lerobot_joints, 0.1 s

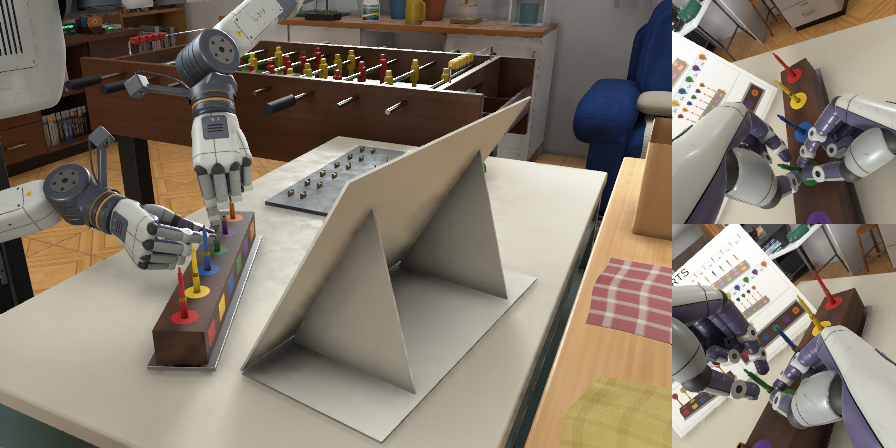R joints -7 -1 -54 107 -65 -48 139, 437 125 74, 62 73 -28, 76 -65 0, 0, tips 15 39 123, 17 52 125, 6 44 65, -10 42 58, -21 41 52. L joints 97 55 -119 130 45 -45 57, 442 135 107, 1 1 -100, -79 61 0, 4, tips 15 -33 124, 15 -60 126, 6 -44 74, -10 -40 66, -21 -39 59. Torso joints 658. Base. Camera 1098 -397 448, -58 71 -40, 78 63 0
{"right_j1.pos": -6.9, "right_j2.pos": -1.0, "right_j3.pos": -53.6, "right_j4.pos": 106.6, "right_j5.pos": -65.0, "right_j6.pos": -47.6, "right_j7.pos": 138.7, "right_grip.pos": 0, "right_thumb_x.pos": 15.0, "right_thumb_y.pos": 39.3, "right_thumb_z.pos": 123.4, "right_index_x.pos": 16.5, "right_index_y.pos": 52.3, "right_index_z.pos": 125.3, "right_middle_x.pos": 6.2, "right_middle_y.pos": 44.2, "right_middle_z.pos": 65.2, "right_ring_x.pos": -9.9, "right_ring_y.pos": 42.1, "right_ring_z.pos": 58.0, "right_little_x.pos": -21.5, "right_little_y.pos": 41.1, "right_little_z.pos": 52.3, "left_j1.pos": 97.3, "left_j2.pos": 55.3, "left_j3.pos": -119.0, "left_j4.pos": 130.4, "left_j5.pos": 45.0, "left_j6.pos": -44.8, "left_j7.pos": 56.5, "left_grip.pos": 4, "left_thumb_x.pos": 15.4, "left_thumb_y.pos": -33.0, "left_thumb_z.pos": 124.3, "left_index_x.pos": 15.4, "left_index_y.pos": -60.5, "left_index_z.pos": 125.8, "left_middle_x.pos": 6.2, "left_middle_y.pos": -43.5, "left_middle_z.pos": 74.5, "left_ring_x.pos": -9.8, "left_ring_y.pos": -40.0, "left_ring_z.pos": 65.6, "left_little_x.pos": -21.0, "left_little_y.pos": -39.5, "left_little_z.pos": 59.0, "t1.pos": 658.4, "forward.pos": 0.0, "left.pos": 0.0, "turn_left.pos": 0.0}

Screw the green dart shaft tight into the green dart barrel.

{"right_j1.pos": -6.7, "right_j2.pos": -1.2, "right_j3.pos": -53.6, "right_j4.pos": 106.6, "right_j5.pos": -64.7, "right_j6.pos": -47.8, "right_j7.pos": 138.2, "right_grip.pos": 0, "right_thumb_x.pos": 16.5, "right_thumb_y.pos": 43.6, "right_thumb_z.pos": 122.7, "right_index_x.pos": 17.7, "right_index_y.pos": 47.6, "right_index_z.pos": 123.6, "right_middle_x.pos": 6.2, "right_middle_y.pos": 44.2, "right_middle_z.pos": 65.6, "right_ring_x.pos": -10.0, "right_ring_y.pos": 42.2, "right_ring_z.pos": 58.0, "right_little_x.pos": -21.2, "right_little_y.pos": 41.1, "right_little_z.pos": 52.2, "left_j1.pos": 91.9, "left_j2.pos": 50.3, "left_j3.pos": -113.7, "left_j4.pos": 134.4, "left_j5.pos": 34.9, "left_j6.pos": -67.3, "left_j7.pos": 86.8, "left_grip.pos": 4, "left_thumb_x.pos": 16.0, "left_thumb_y.pos": -33.1, "left_thumb_z.pos": 124.3, "left_index_x.pos": 15.3, "left_index_y.pos": -60.4, "left_index_z.pos": 125.8, "left_middle_x.pos": 6.6, "left_middle_y.pos": -43.7, "left_middle_z.pos": 74.0, "left_ring_x.pos": -9.8, "left_ring_y.pos": -39.8, "left_ring_z.pos": 66.0, "left_little_x.pos": -21.6, "left_little_y.pos": -39.4, "left_little_z.pos": 58.5, "t1.pos": 656.3, "forward.pos": 0.0, "left.pos": 0.0, "turn_left.pos": 0.0}
